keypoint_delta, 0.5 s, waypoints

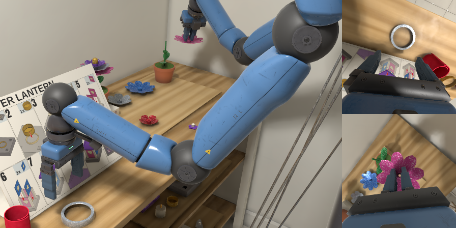R 106 498 1690, -13 91 41, 95 0 31, 16. L -218 631 839, 0 100 0, -42 0 -91, 94. Base. Camera 720, 3 45 89, 100 -7 0

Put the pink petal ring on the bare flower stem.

R410504535505499501494499498 B500500500
